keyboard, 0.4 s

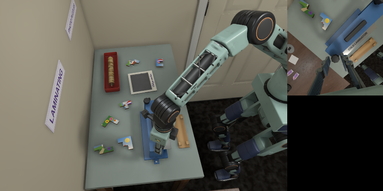R 53 789 308, 0 100 0, 43 0 90, 41. Base. Camera 925, -2 82 58, 100 2 0

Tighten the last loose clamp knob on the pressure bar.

> a1 q39 x25
